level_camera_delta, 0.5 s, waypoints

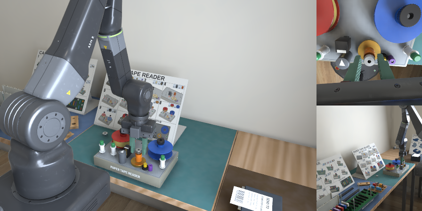R -51 543 759, 0 100 0, 97 0 -26, 31. Base. Camera 1389, 2 43 90, 100 -4 0

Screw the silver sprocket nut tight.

R501500500500366500500 B500500500
